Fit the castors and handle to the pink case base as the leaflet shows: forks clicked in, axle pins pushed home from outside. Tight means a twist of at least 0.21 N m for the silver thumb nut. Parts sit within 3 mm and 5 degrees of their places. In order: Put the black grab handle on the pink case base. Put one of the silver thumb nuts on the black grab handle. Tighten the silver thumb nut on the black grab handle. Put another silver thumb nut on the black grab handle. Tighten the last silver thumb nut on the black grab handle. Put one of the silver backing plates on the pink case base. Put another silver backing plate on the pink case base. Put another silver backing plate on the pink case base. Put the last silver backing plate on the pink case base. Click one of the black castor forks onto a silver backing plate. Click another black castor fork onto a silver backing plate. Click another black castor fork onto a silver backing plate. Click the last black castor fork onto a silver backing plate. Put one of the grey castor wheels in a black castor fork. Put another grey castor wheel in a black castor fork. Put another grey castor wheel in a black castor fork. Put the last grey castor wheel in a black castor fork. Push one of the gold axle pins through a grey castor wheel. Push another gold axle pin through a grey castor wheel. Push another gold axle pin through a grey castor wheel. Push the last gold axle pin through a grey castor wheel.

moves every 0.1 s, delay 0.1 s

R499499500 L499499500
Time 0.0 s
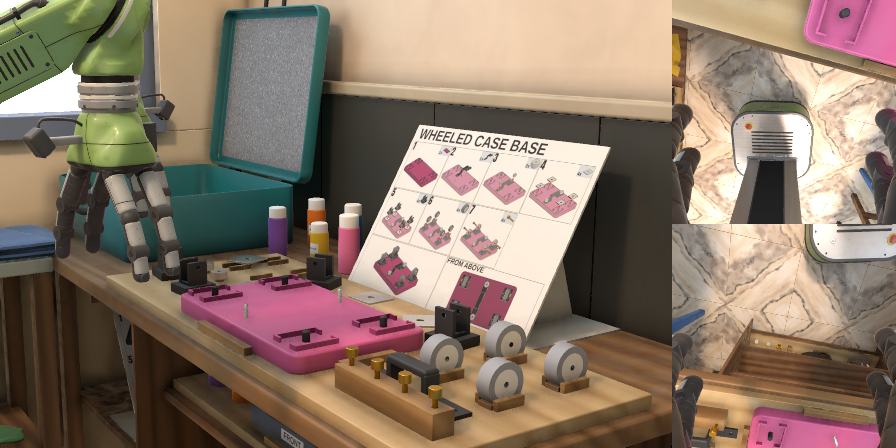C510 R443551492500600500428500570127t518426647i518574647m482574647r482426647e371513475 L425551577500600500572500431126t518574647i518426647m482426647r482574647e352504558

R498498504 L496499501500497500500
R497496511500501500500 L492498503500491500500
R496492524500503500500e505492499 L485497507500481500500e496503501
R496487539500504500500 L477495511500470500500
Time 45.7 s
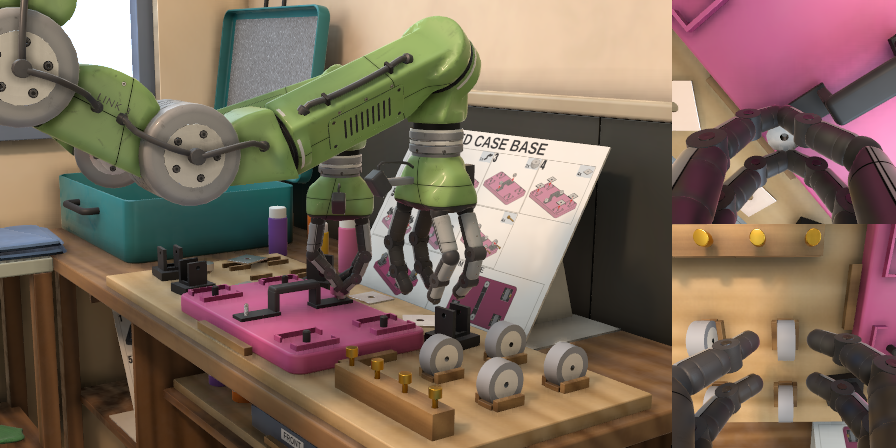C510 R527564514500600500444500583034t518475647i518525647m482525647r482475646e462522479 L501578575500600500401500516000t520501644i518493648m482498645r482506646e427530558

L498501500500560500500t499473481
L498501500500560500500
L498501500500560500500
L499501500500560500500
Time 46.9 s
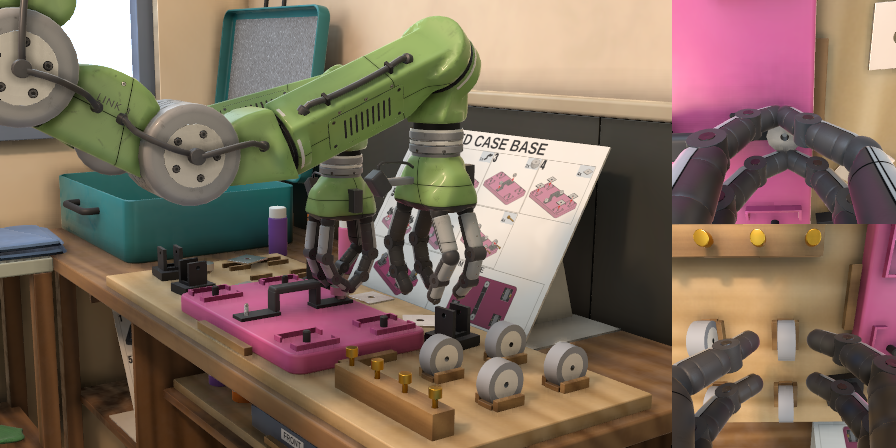C510 R527564514500600500444500583034t518475647i518525647m482525647r482475646e462522479 L501579575500600499592501540000t520501644i518493648m482498645r482507647e426526558

L499500500501560500500
L499500500501561500500
L499500500500561500500
L499500500499560500500
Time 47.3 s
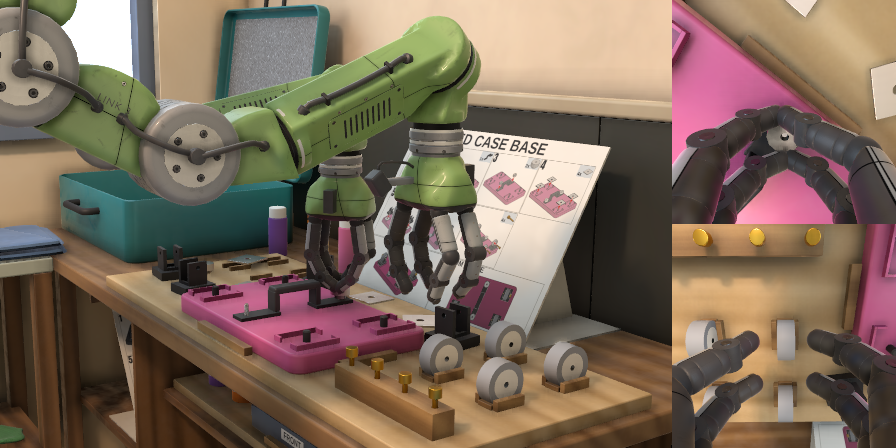C510 R527564514500600500444500583034t518475647i518525647m482525647r482475646e462522479 L501579575500600500590500456000t520501644i518493648m482498645r482507647e426524558

L499501500499560500500
L499501500500560499500
L499500500500560499500
L499500500500547500500
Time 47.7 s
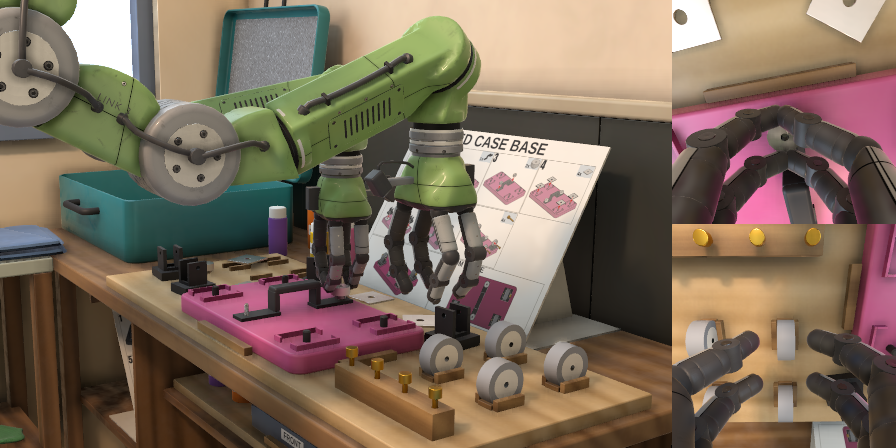C510 R527564514500600500444500583034t518475647i518525647m482525647r482475646e462522479 L501579575500600500526500403000t520501644i518493648m482498645r482507647e426522558

L499500500500525500500
hold
hold
hold
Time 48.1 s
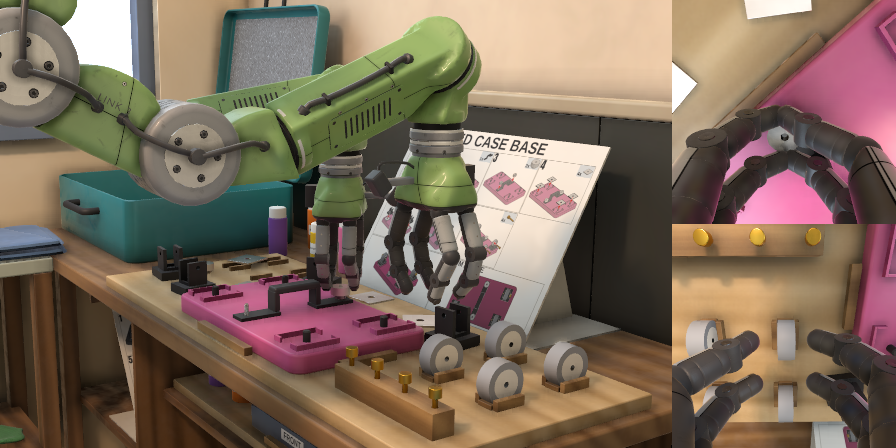C510 R528564514500600500444500583034t518475647i518525647m482525647r482475646e462522479 L501579575500600500482500402000t520501644i518493648m482498645r482507647e425520558

L499497499t499476484i500543467m500535473r500461471
L499494499500496500500t499489493i500526483m500519488r500476485
L499494500500476500500t499506500i500503495m500497499r500498497
L499497500500454500500t499511502i500494499m500489502r500506500
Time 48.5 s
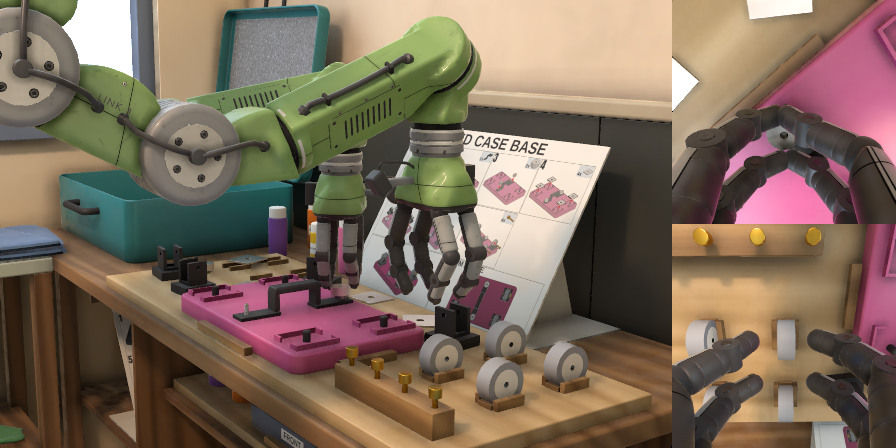C510 R528564514500600500444500583034t518475647i518525647m482525647r482475646e462522479 L501577575500600500488500401000t519503645i518493648m482497645r482507647e425520558

L499499500500442500500
L499499500500440500500
L499499500500440500500i500497500
L499499500500440500500
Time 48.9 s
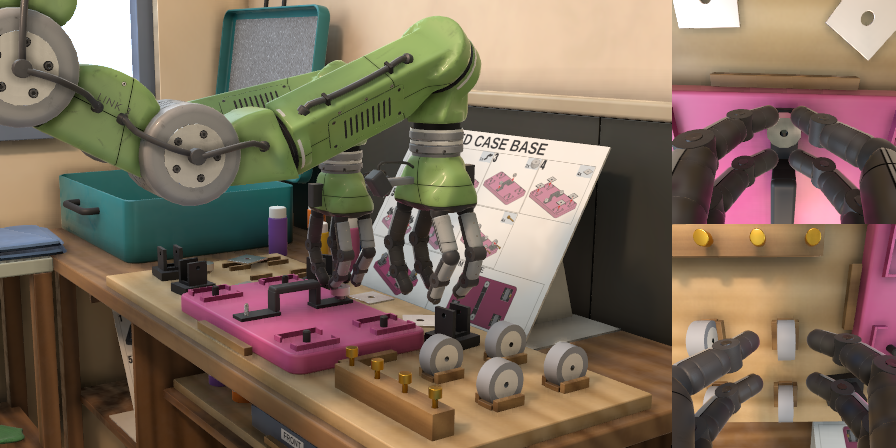C510 R527564514500600500444500583034t518475647i518525647m482525647r482475646e462522479 L501577575500600500563500423009t519512646i518488647m482488647r482512646e426522558

L499499500500440500500
L499499500501440500500
L498499500500440500500
L498500500500440500500
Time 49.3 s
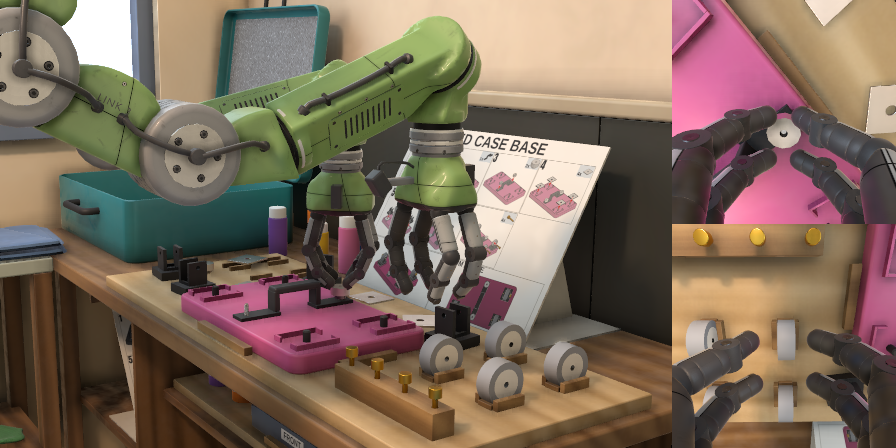C510 R528564514500600500444500583034t518475647i518525647m482525647r482475646e462522479 L501577575500600500600500498010t519512647i518487646m482487647r482513647e426524558

L499499500500440500500
L500499500500440500500
L499499500500440500500
L499500500500440500500
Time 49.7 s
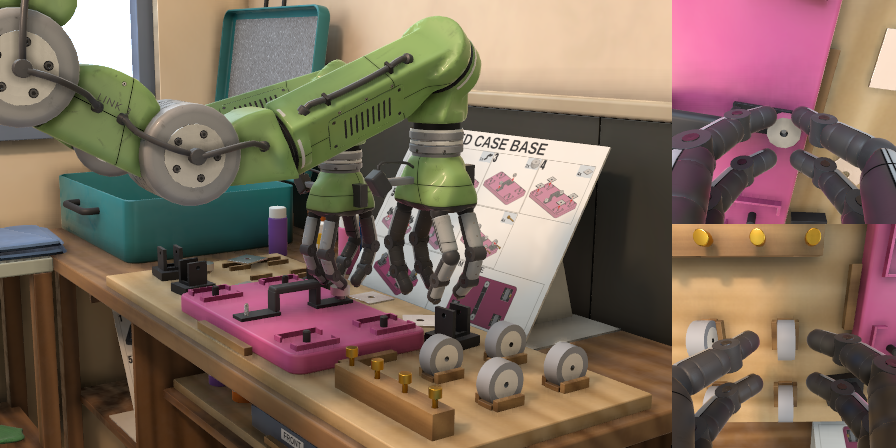C510 R528564514500600500444500583034t518475647i518525647m482525647r482475646e462522479 L501577575500600500567500574010t519512647i518487646m482487647r482513647e426526558

L499500500500440500500
L499499500500440500500
L499499500500440500500
L499499500500440500500
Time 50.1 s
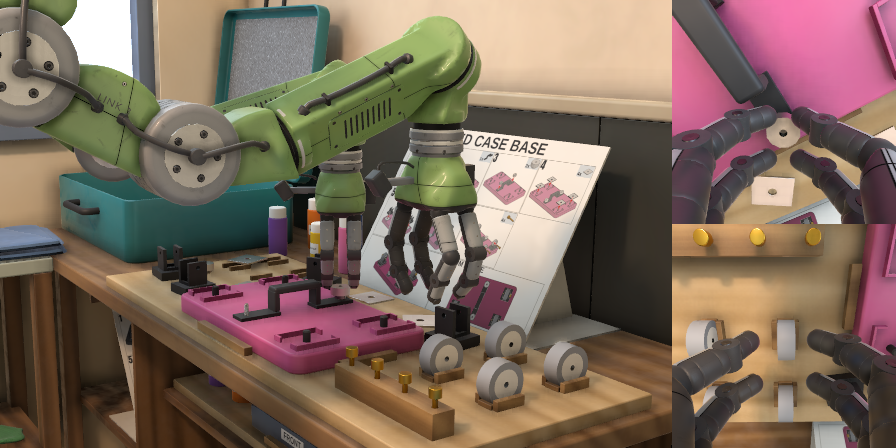C510 R528564514500600500444500583034t518475647i518525647m482525647r482475646e462522479 L501577575500600500488500599010t519512647i518487646m482487647r482513647e426528558

L499499499500440500500
L499499500500440500500
L498500500500440500500
L498500500500440500500
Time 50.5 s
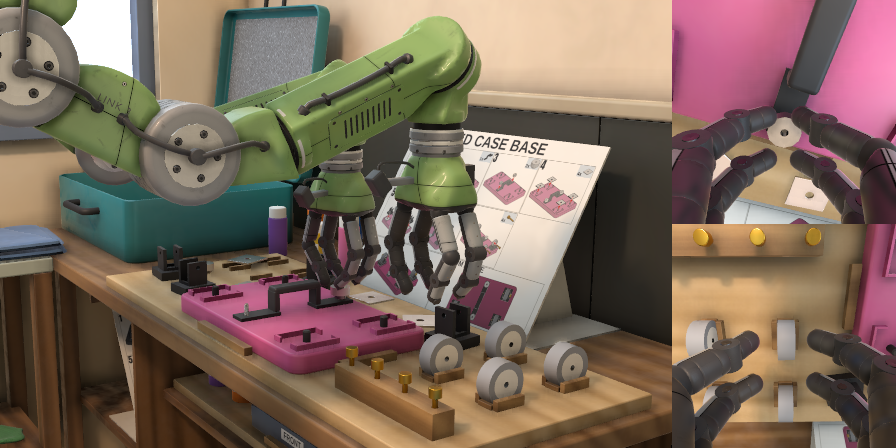C510 R528564514500600500444500583034t518475647i518525647m482525647r482475646e462522479 L501577575500600500417500555010t519512647i518487646m482487647r482513647e427529558

L499499500500440500500
L499500500500440500500
L499503500500440499500
L499505500500444499500
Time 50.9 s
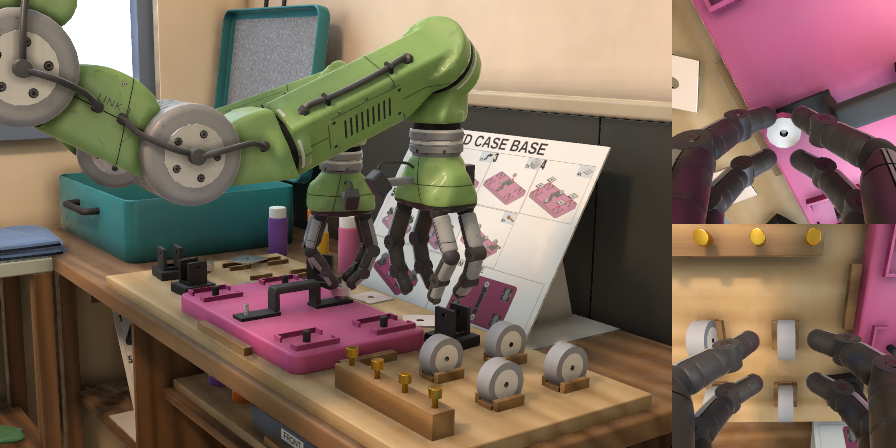C510 R528564514500600500444500583034t518475647i518525647m482525647r482475646e462522479 L501577575500600500404500473010t519512647i518487646m482487647r482513647e427530558

L499504500500464500500
L499501500500485500500
hold
hold
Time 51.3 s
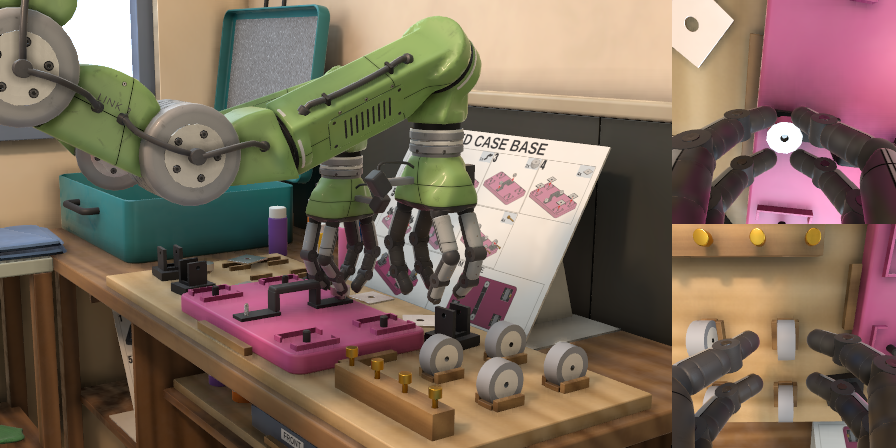C510 R528564514500600500444500583034t518475647i518525647m482525647r482475646e462522479 L501579575500600500424500435010t519512647i518487646m482487647r482513647e427531558

Lt500497500i500502500m500503500r500497500
Lt500495500i500505500m500505500r500495500
Lt500495500m500505500r500495500
Lt500495500i500505500m500506500r500495500
Lt500496500i500505500m500506500r500495500
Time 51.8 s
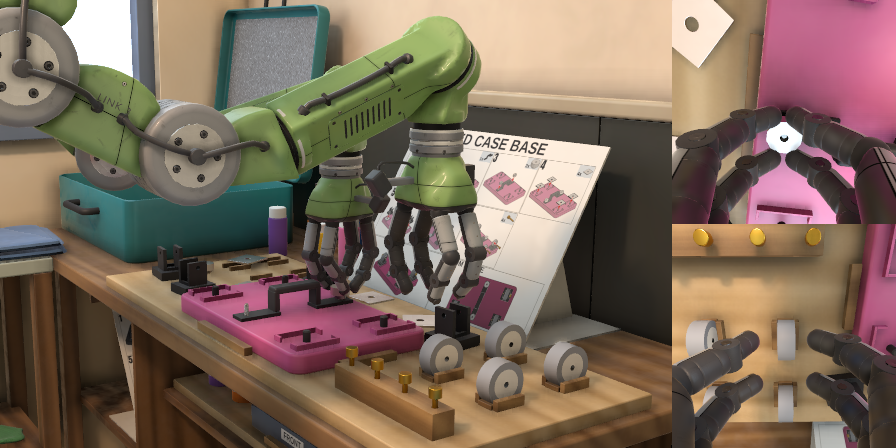C510 R528564514500600500444500583034t518475647i518525647m482525647r482475646e462522479 L501579575500600500424500435001t519508647i518491647m482491647r482509647e427531558

Lt500499500i500501500m500502499r500498499
Lt500488493i500517491m500518490r500482490
Lt500477485i500533478m500533477r500467477
Lt500469478i500542466m500542466r500458466
Lt499476485i500535475m500535475r500464475
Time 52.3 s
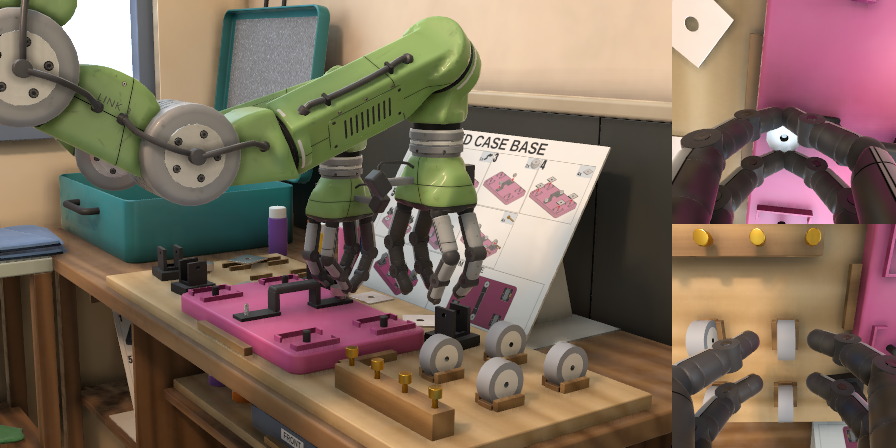C510 R528564514500600500444500583034t518475647i518525647m482525647r482475646e462522479 L501579575500600500424500435000t519504645i518494646m482496645r482506645e427531558

L498499500500504500500t499481489i500530481m500530481r500469481
L498500500500524500500
L499500500500546500500
L499500500500557500500t500480487i500532478m500532478r500467478
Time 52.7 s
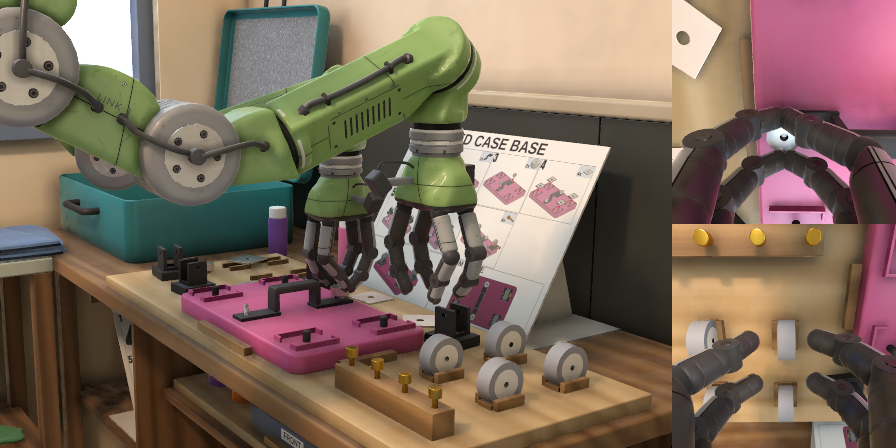C510 R527564514500600500444500583034t518475647i518525647m482525647r482475646e462522479 L501579575500600500416500446000t519502644i518494646m482496645r482506646e427531558

L499500500500560500500t500477485i500536474m500535474r500463474
L499501500500560500500t500474482i500539469m500538470r500460469
L499501500500561500500t500473481i500541467m500540468r500459468
L499501500500560500500
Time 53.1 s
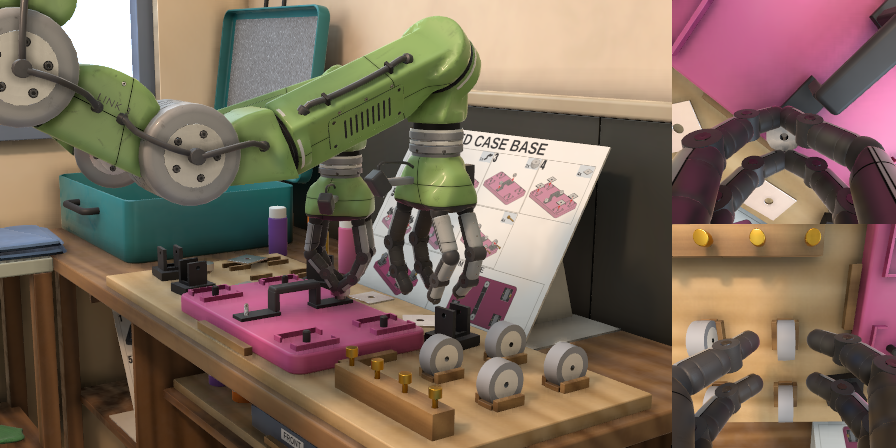C510 R527564514500600500444500583034t518475647i518525647m482525647r482475646e462522479 L501579575500600500407500536000t519502645i518493646m482496645r482505645e427530558

L498501500500560500500t499473481
L498501500500560500500
L498501500500560500500
L498501500500561500500
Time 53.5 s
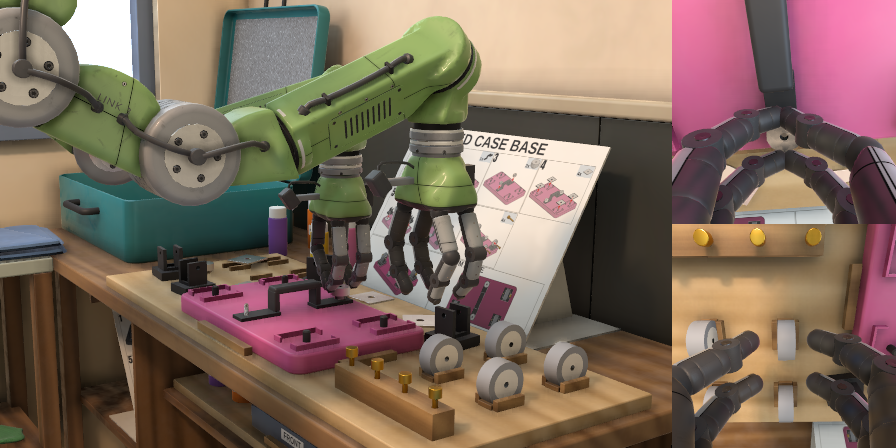C510 R528564514500600500444500583034t518475647i518525647m482525647r482475646e462522479 L501579575500600500466500594000t519502645i518493646m482496645r482506645e426529558

L498501500500561500500
L498501500500560500500
L499501500500560500500
L499501500500560500500
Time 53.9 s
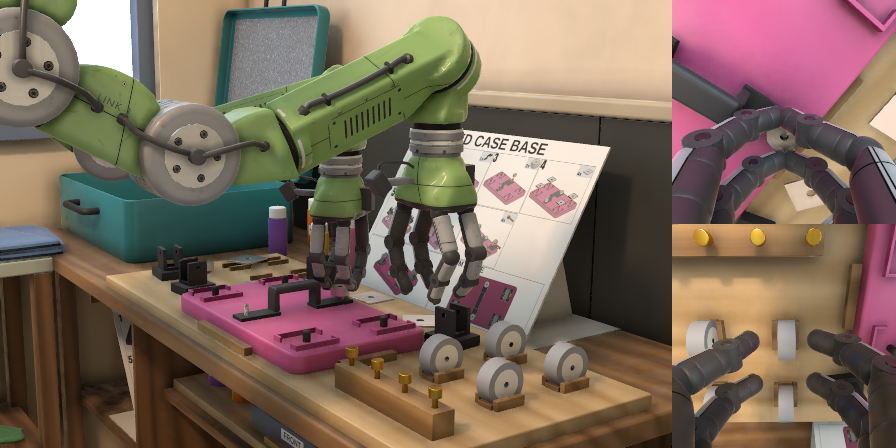C510 R528564514500600500444500583034t518475647i518525647m482525647r482475646e462522479 L501579575500600499550500587000t519502645i518493646m482496645r482506645e426528558

L498501500501560500500
L498501500500560500500
L499501501500560500500
L499501501500561500500
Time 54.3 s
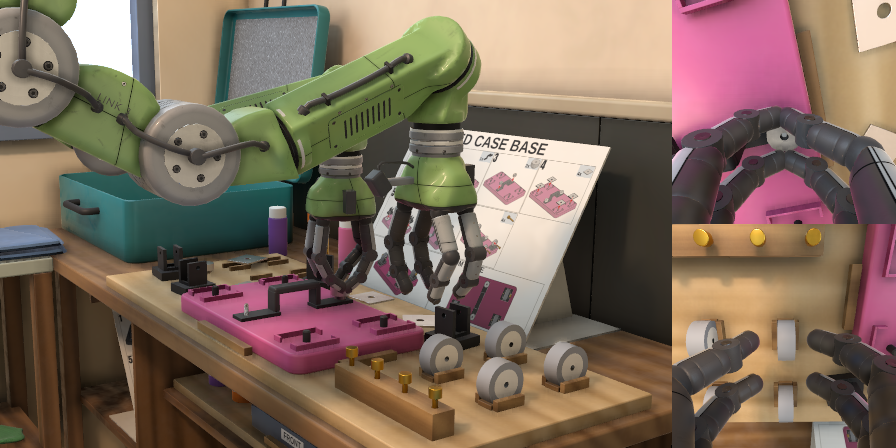C510 R527564514500600500444500583034t518475647i518525647m482525647r482475646e462522479 L501579575500600500595500530000t519502644i518493646m482497645r482506645e426526558

L499501500500560499500
L499501500500560500500
L499501500500560500500
L499501500500560500500
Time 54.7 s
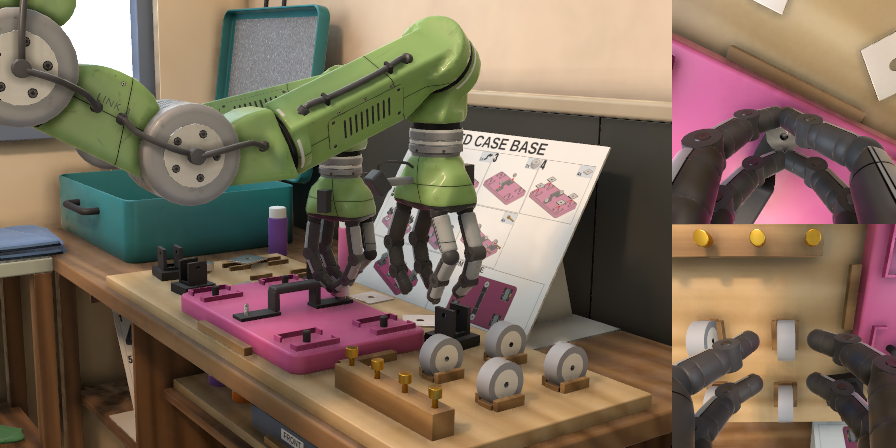C510 R527564514500600500444500583034t518475647i518525647m482525647r482475646e462522479 L501579575500600500579500438000t519502644i518493646m482496645r482506645e426524558

L499501500500561500500
L499501500500560500500
L499501500500556500500
L499501500499537500500
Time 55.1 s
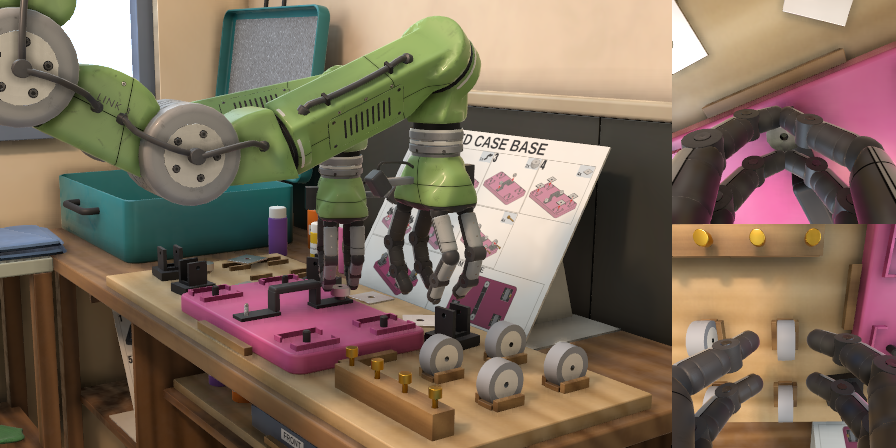C510 R527564514500600500444500583034t518475647i518525647m482525647r482475646e462522479 L501579575500600500505500400000t519502644i518493646m482497645r482506645e426522558

hold
hold
hold
L499497500t500476484i500538472m500536473r500462472
L499494500500496500500t500489493i500523486m500520487r500478487
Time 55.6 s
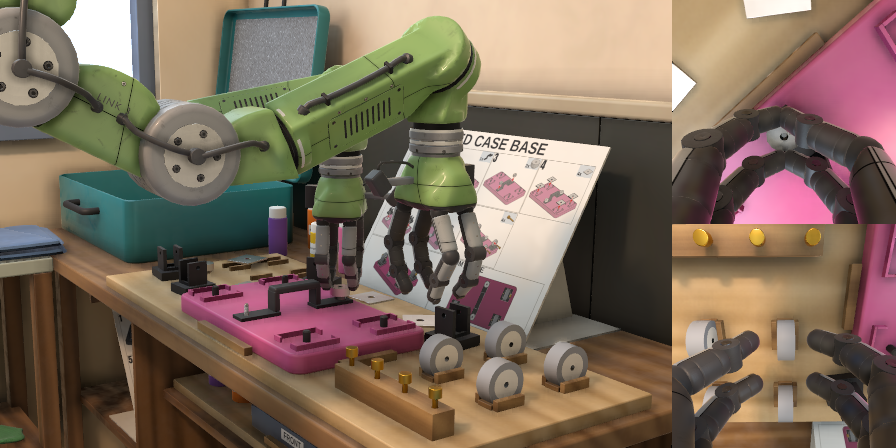C510 R527564514500600500444500583034t518475647i518525647m482525647r482475646e462522479 L501579575500600500483500402000t519502644i518493646m482497645r482506645e426521558

L499495500500476500500t500505500i500502497m500499498r500499498
L499497500500454500500t500510502i500494500m500491501r500507501
L499499500501442500500
L499499500501440500500
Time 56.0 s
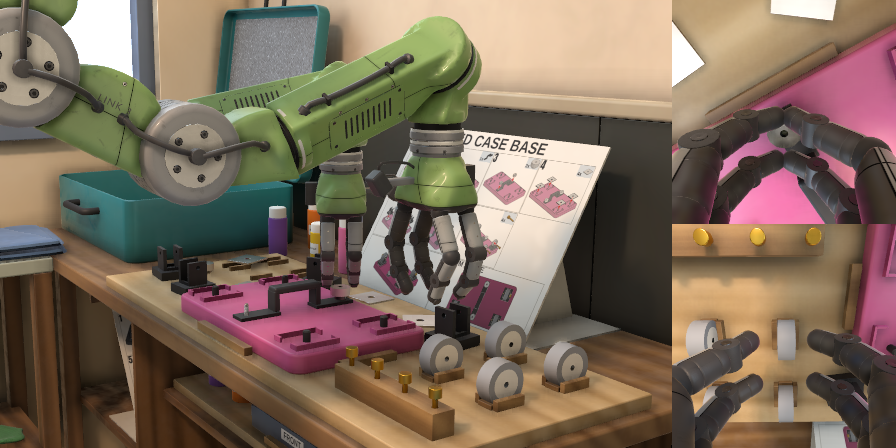C510 R528564514500600500444500583034t518475647i518525647m482525647r482475646e462522479 L501577575499600499515500401000t519508645i518492645m482493645r482507645e426521558

L499499500500440499500i500497501
L499499500500440499500
L499499500500440500500r500501500
L499499499500440500500
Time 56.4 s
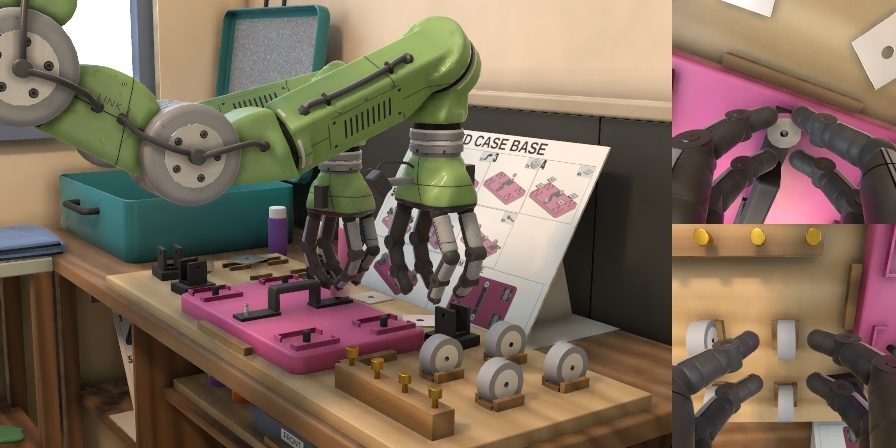C510 R528564514500600500444500583034t518475647i518525647m482525647r482475646e462522479 L501577575500600500585500447009t519512647i518487646m482488646r482512646e426524558

L498500499500440500500
L499500500500440500500
L499499500500440500500
L499499500500440500500
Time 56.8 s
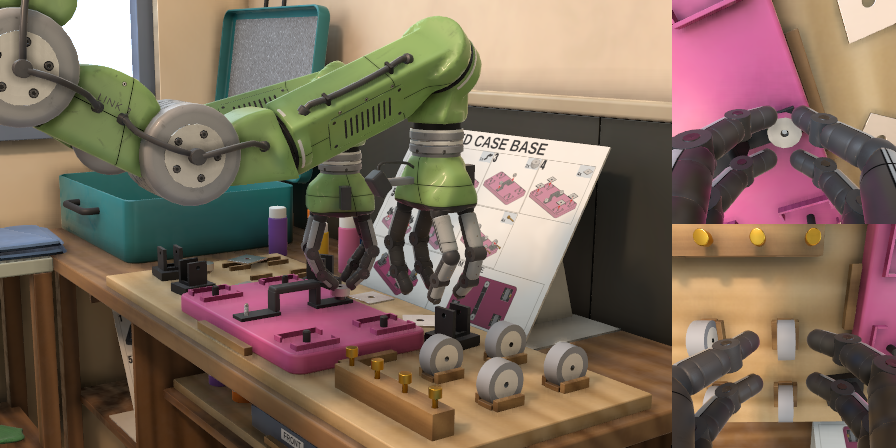C510 R528564514500600500444500583034t518475647i518525647m482525647r482475646e462522479 L501577575500600500596500529010t519513647i518487646m482487646r482513646e426526558

L499499500500440500500
L499499500500440500500
L499500500500440500500
L499500500500440500500
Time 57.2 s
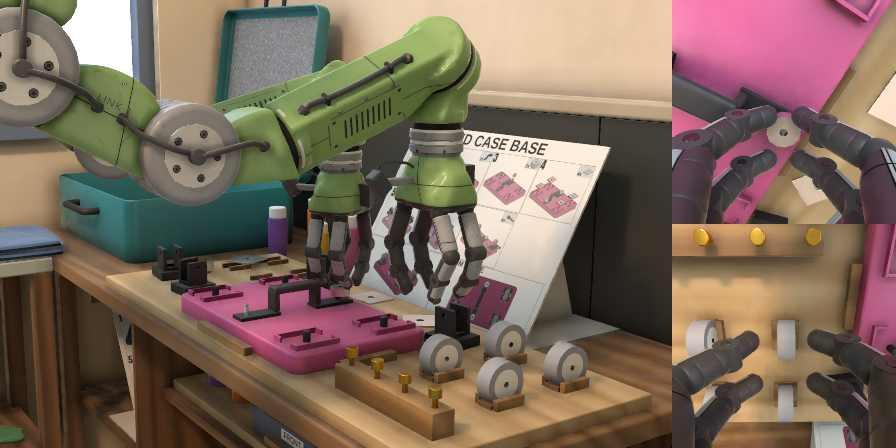C510 R528564514500600500444500583034t518475647i518525647m482525647r482475646e462522479 L501577575500600500540500592010t519513647i518487646m482487646r482513646e426528558

L499499500500440500500
L498499500500440500500
L499499500500440500500
L499499500500440500500
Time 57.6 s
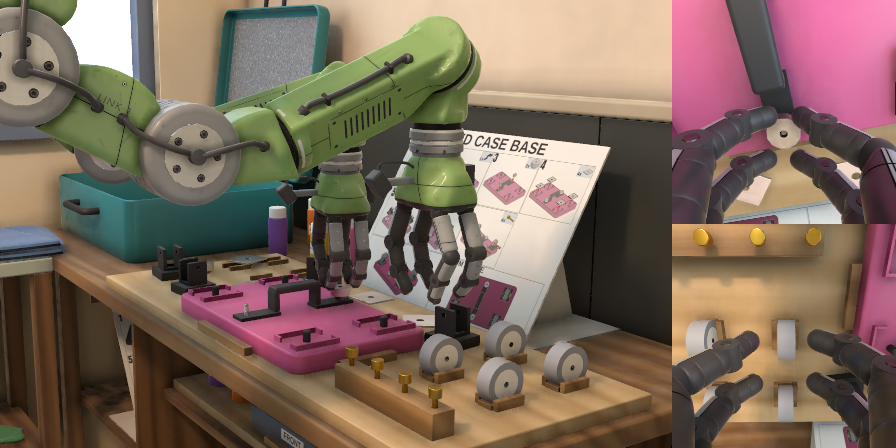C510 R528564514500600500444500583034t518475647i518525647m482525647r482475646e462522479 L501577575500600500457500590010t519513647i518487646m482487646r482513646e426529558

L499499500500440500500
L499499500500440499500
L499500500500440499500
L498500500500440500500
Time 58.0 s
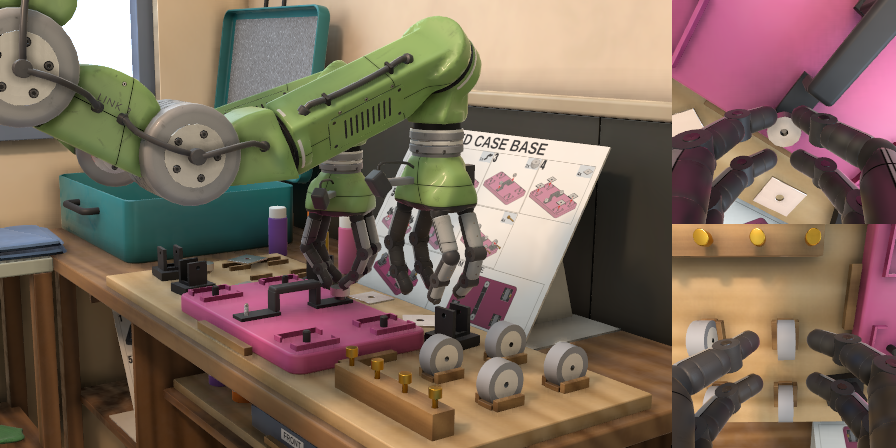C510 R528564514500600500444500583034t518475647i518525647m482525647r482475646e462522479 L501577575500600500404500527010t519513647i518487646m482487646r482513646e427530558

L499502500500440500500
L499505500500444500500
L499505500500463500500
hold
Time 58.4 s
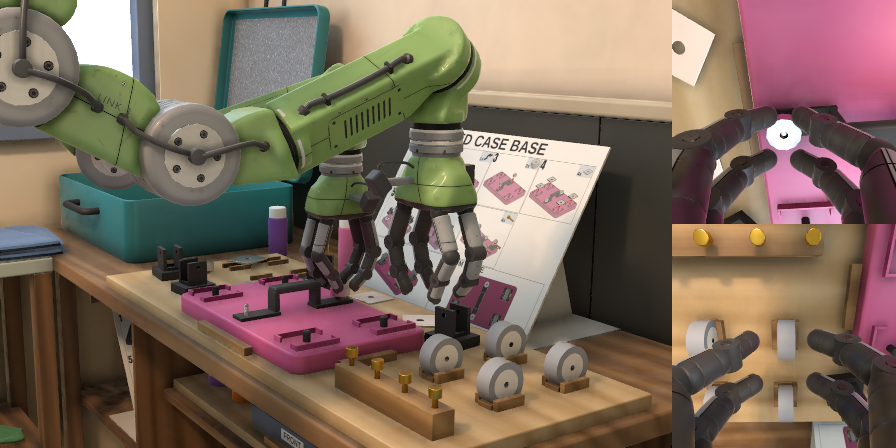C510 R528564514500600500444500583034t518475647i518525647m482525647r482475646e462522479 L501578575499600500416500446010t519513647i518487646m482487646r482513646e427531558

hold
L498499500500500499500
hold
hold
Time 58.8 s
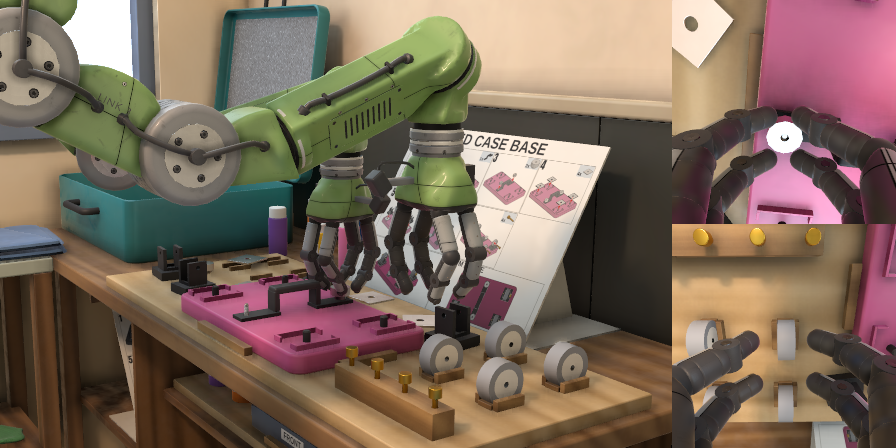C510 R528564514500600500444500583034t518475647i518525647m482525647r482475646e462522479 L501579575500600500424500435010t519513647i518487646m482487646r482513646e427531558

Lt500497500i500502500m500502500r500498500
Lt500495500i500505500m500504500r500496500
Lt500495500r500495500
Lt500495500i500505500m500504500r500495500
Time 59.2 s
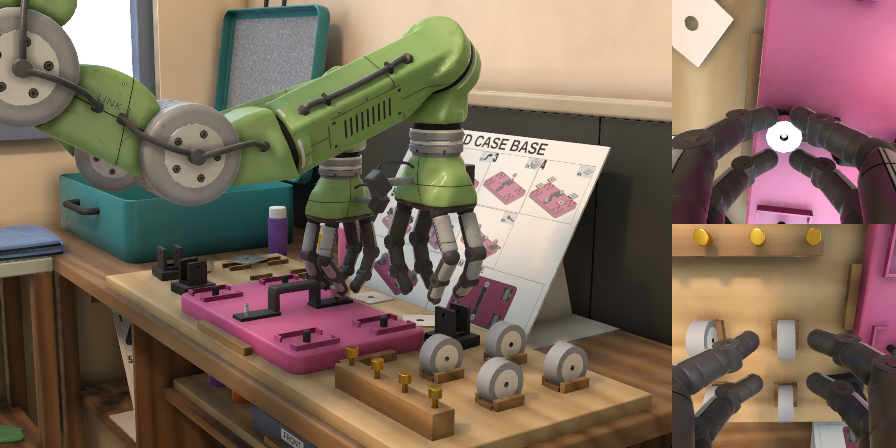C510 R528564514500600500444500583034t518475647i518525647m482525647r482475646e462522479 L501579575500600500424500435006t519510647i518489647m482489646r482511646e427531558

Lt500495500i500505500m500504500r500495500
L499500500i500502500m500504500r500495500
L499500500500504500500t499494497i500508496m500507497r500492496
L499500500500524500500t499482489i500526485m500524486r500475485
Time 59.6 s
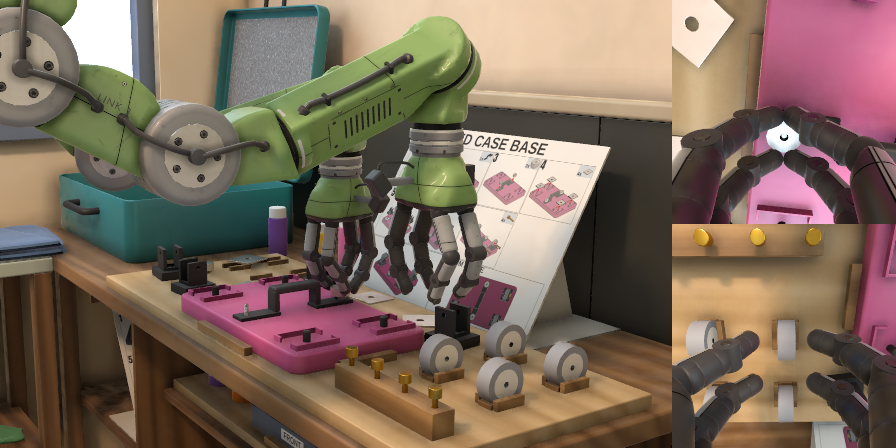C510 R527564514500600500444500583034t518475647i518525647m482525647r482475646e462522479 L501579575500600500424500435000t519506648i518492647m482492647r482508647e427531558

L499500500500546500500t499473481i500539471m500537473r500462471
L499500500500558500500t500473481i500539471m500536473r500462471
L499500500500560500500t500472480i500542467m500538470r500460468
L498500500500560500500
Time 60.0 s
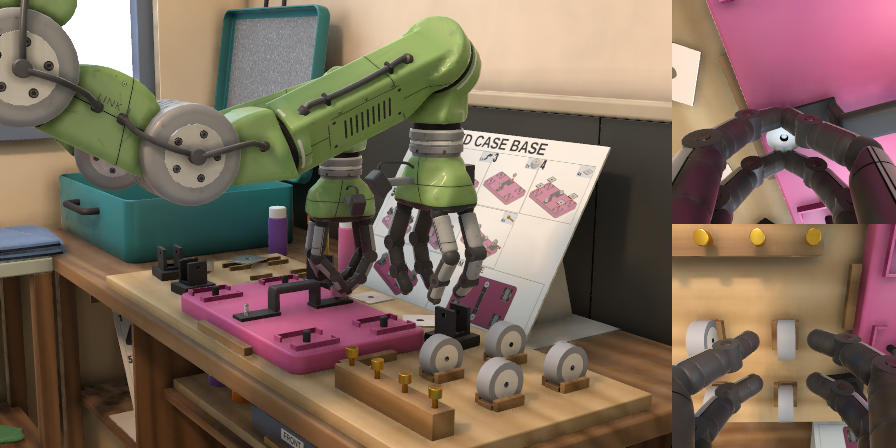C510 R528564514500600500444500583034t518475647i518525647m482525647r482475646e462522479 L501579575500600500404500473000t518502645i518494646m482496645r482505645e427531558

L499500500500560500500
L499500500500560500500
L499500500500560500500t500475483i500540470m500536473r500461471
L499500500500560500500t500479486i500536475m500531478r500466476
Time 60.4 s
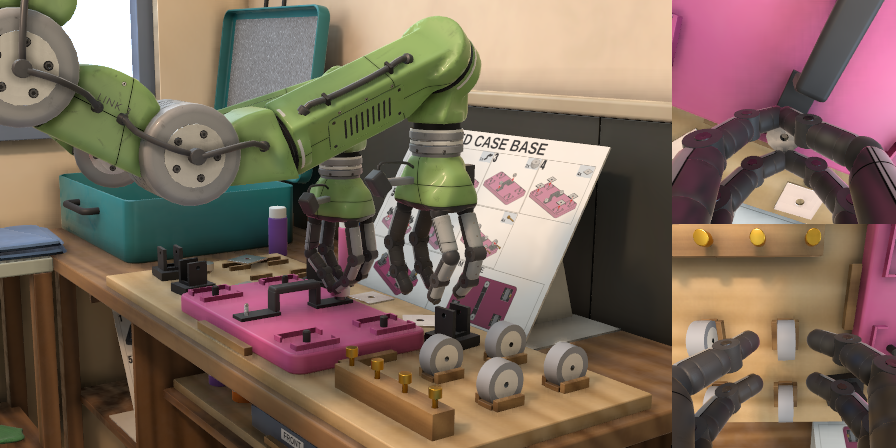C510 R527564514500600500444500583034t518475647i518525647m482525647r482475646e462522479 L501579575500600500423500564000t519501644i518493646m482496644r482505645e426530558

L499500500500560500500t500482489i500532480m500527483r500470481
L499500500500560500500i500532479
L498500500500560500500t500484491i500529483m500524486r500473484
L498500500500560500500t500483490i500530481m500525484r500472482
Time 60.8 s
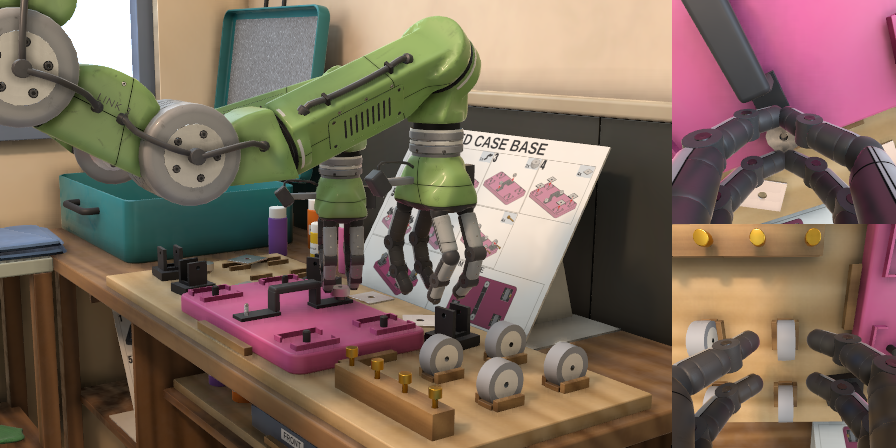C510 R527564514500600500444500583034t518475647i518525647m482525647r482475646e462522479 L501579575500600500498500600000t519502645i518493647m482496645r482505646e426529558

L499501500500560500500t500482489i500531480m500526483r500471481
L499501500500561500500t500481488i500532479m500527482r500470480
L498500500500561499500t500480488i500533478m500528482r500469480
L498500500500560499500t500479487i500534477m500529480r500468478
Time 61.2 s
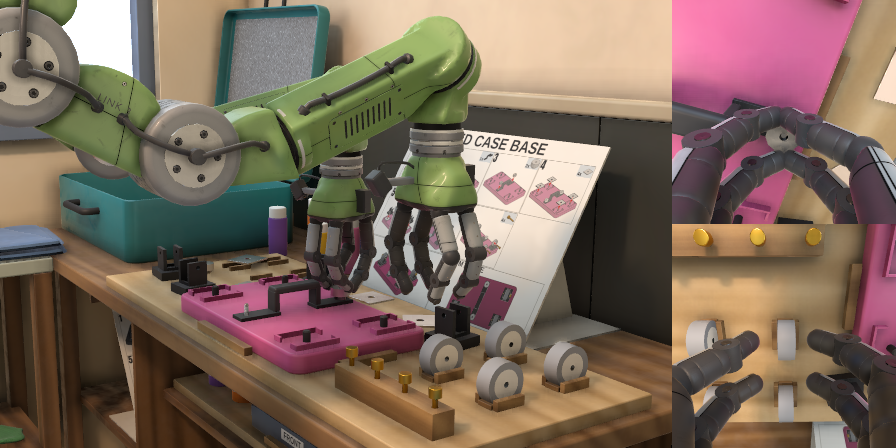C510 R528564514500600500444500583034t518475647i518525647m482525647r482475646e462522479 L501579575500600500567501575000t519502645i518493647m482496645r482505646e426527558

L499501500500560500500i500535476m500530479r500467477
L499501500500560500500t499478486i500536475m500531478r500466476
L499501500500560500500i500537474m500532478r500465476
L499501500500560499500t500477485i500538473m500533477r500464475
